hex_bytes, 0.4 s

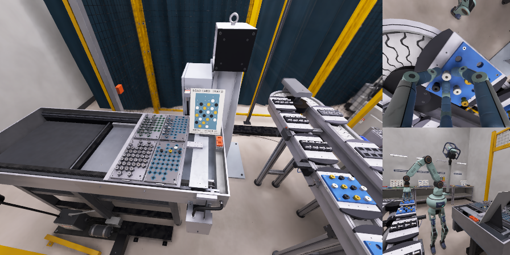R 651 585 -10, 0 100 0, -1 0 100, 24, tips 0 -20 146, 17 10 146, -18 10 146. Base. Camera 626, 0 66 75, 100 0 0

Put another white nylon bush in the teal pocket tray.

800800800800800800E878008398007CD7DF7F582C7E8801800800800
